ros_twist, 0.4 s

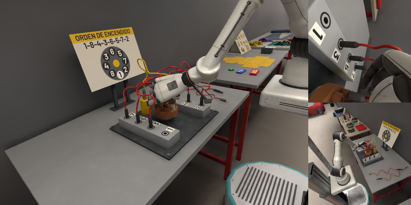R 565 441 948, 69 -33 -64, 43 90 0, 17, tips 25 40 155, 25 93 157, 8 63 112, -14 57 94, -30 56 88. Base. Camera 40 1052 1328, 61 -67 -43, -76 -65 -7

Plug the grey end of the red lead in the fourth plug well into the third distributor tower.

twist: {linear: {x: -0.030, y: 0.014, z: 0.020}, angular: {x: 0.00, y: 0.00, z: 0.00}}
gripper: {position: 0.016}
thumb: {thumb_x: 0.000, thumb_y: 0.000, thumb_z: 0.000}
index: {index_x: 0.000, index_y: 0.000, index_z: 0.000}
middle: {middle_x: 0.001, middle_y: -0.004, middle_z: -0.015}
ring: {ring_x: 0.000, ring_y: 0.000, ring_z: 0.000}
little: {little_x: -0.001, little_y: -0.001, little_z: -0.007}
cmd_vel: {linear: {x: 0.000, y: 0.000}, angular: {z: 0.000}}
